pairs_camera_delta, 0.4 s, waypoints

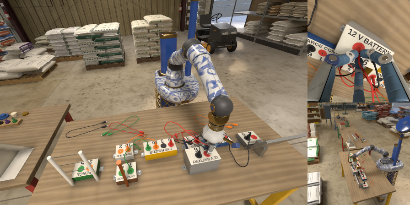R 257 214 643, 6 80 60, -98 15 -10, 6, tips 0 -10 147, 10 6 147, -11 6 147. Base. Camera 714, -6 -80 -60

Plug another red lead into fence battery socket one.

position x=+1 y=+15 z=+12 grip=-6 thumb thumb_x=+0 thumb_y=+6 thumb_z=-3 index index_x=-8 index_y=-4 index_z=-4 middle middle_x=+8 middle_y=-5 middle_z=-4
